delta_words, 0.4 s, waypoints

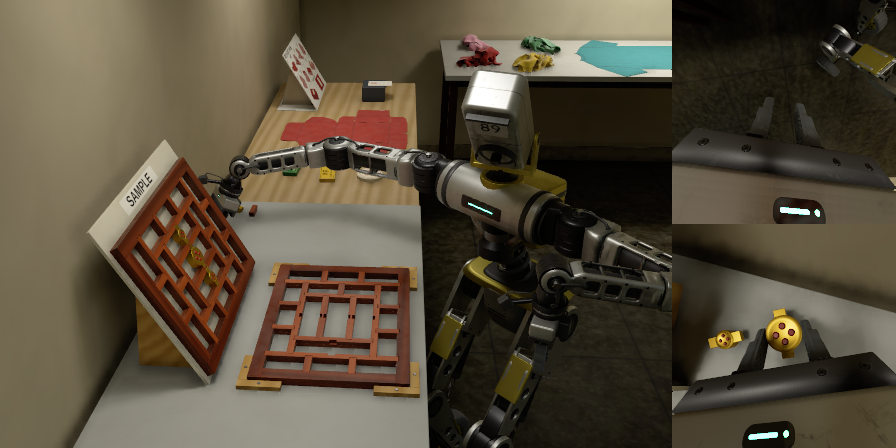R -389 989 1804, -46 87 -19, -40 0 92, 46. L 401 931 1114, 0 100 0, 44 0 90, 29. Base. Camera 1028, -1 48 88, 100 2 0

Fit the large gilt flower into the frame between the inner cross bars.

R right 45 up 18 near 21 cw 2 close 10 L right 0 B500500500
